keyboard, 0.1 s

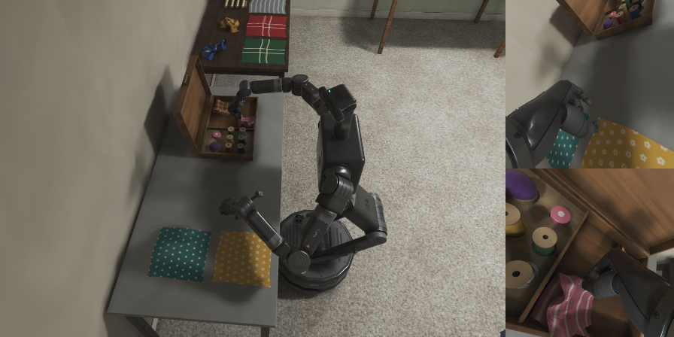R -113 1476 1566, 26 97 -4, -96 26 14, 0, tips 16 38 125, 17 51 126, 6 45 63, -11 43 56, -22 42 51. L -113 1383 835, 0 100 0, 66 0 -75, 23, tips 15 -20 124, 15 -73 125, 6 -44 74, -9 -40 66, -21 -39 60. Base. Camera 2336, -1 78 62, 100 2 0

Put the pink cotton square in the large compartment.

R> a7 f3
